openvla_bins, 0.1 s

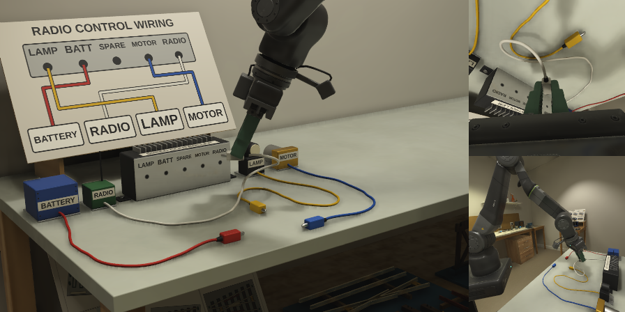R 8 -12 1102, -40 88 25, -6 25 -97, 13. Camera 355, -2 -97 -25

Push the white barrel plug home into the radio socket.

129 128 132 128 149 133 0
